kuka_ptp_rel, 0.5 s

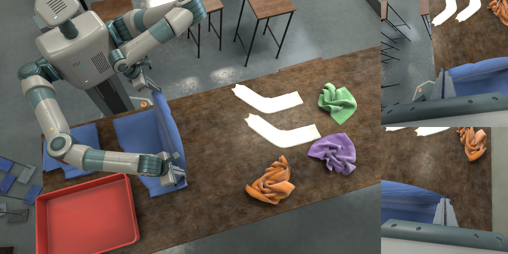R joints 95 8 -88 54 -78 73 -24, 796 46 159, 14 37 -92, 93 -36 0, 3. L joints 126 28 -99 131 -66 100 -14, 424 178 260, 14 37 -92, 94 -35 0, 4. Torso joints 717. Base. Camera 1048 -39 1238, -34 21 -91, 60 80 -4

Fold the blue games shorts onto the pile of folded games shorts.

R: PTP_REL {A1 -1.35, A2 -0.63, A3 1.69, A4 -0.85, A5 0.23, A6 -3.81, A7 -0.89}
R: GRIP(2.5)
L: PTP_REL {A1 3.83, A2 2.04, A3 -6.51, A4 0.88, A5 -3.00, A6 0.30, A7 -4.12}
L: GRIP(0.0)
